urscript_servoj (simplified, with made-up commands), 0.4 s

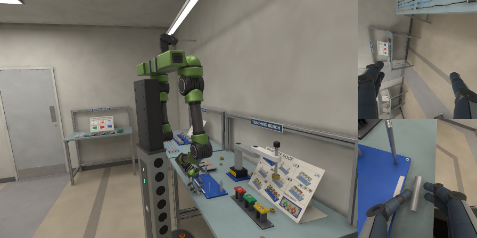R joints -83 -20 88 -33 -100 -114, 131 -161 841, -20 -68 -71, -97 2 26, 24, tips 0 -20 145, 12 21 147, -12 21 146. L joints 88 -12 134 0 -108 0, 93 631 1134, 3 82 -58, -2 -58 -82, 126, tips 0 75 145, 12 -74 147, -12 -74 147. Torso joints 801. Base. Camera -520 -1128 1522, 48 86 -16, 87 -49 -6
right: servoj([-1.4439, -0.3467, 1.5433, -0.5704, -1.7446, -1.9857])
right: rq_move(206)
right: set_thumb([0.000, -0.020, 0.145])
right: set_index([0.012, 0.021, 0.147])
right: set_middle([-0.012, 0.021, 0.146])
left: servoj([1.5419, -0.2067, 2.3474, 0.0002, -1.8844, -0.0072])
left: rq_move(0)
left: set_thumb([0.000, 0.075, 0.145])
left: set_index([0.012, -0.074, 0.147])
left: set_middle([-0.012, -0.074, 0.147])
set_torso([0.801])
set_base([0.000, 0.000, 0.0000])

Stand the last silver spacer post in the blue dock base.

right: servoj([-1.4291, -0.3464, 1.5386, -0.5693, -1.7296, -2.0024])
right: rq_move(222)
right: set_thumb([0.000, -0.017, 0.146])
right: set_index([0.012, 0.015, 0.147])
right: set_middle([-0.012, 0.016, 0.146])
left: servoj([1.5413, -0.2064, 2.3483, -0.0003, -1.8857, -0.0068])
set_base([0.000, 0.000, -0.0001])
